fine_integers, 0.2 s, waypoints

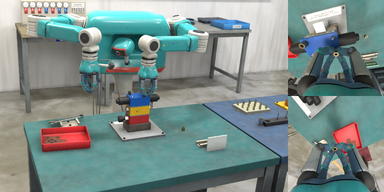R 525 -219 209, 0 -1 -100, 41 -91 1, 4, tips 0 -12 123, 8 0 122, 0 6 121, -9 0 122. L 496 28 176, 0 2 -100, -71 70 2, 6, tips 0 10 122, 9 0 122, 0 -9 122, -9 0 122. Base. Camera 1977 -307 707, -92 20 -34, 19 98 5
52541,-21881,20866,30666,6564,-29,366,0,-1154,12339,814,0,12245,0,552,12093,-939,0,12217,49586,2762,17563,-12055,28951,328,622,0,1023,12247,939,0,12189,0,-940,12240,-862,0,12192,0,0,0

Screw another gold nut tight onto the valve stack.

52526,-21889,20788,30663,6567,-39,0,0,273,11518,-975,0,11072,0,-929,11176,771,0,11173,49591,2742,17613,-4695,31040,454,0,0,-2086,9567,-2858,0,8127,0,3107,7879,3030,0,8014,-1,-2,4
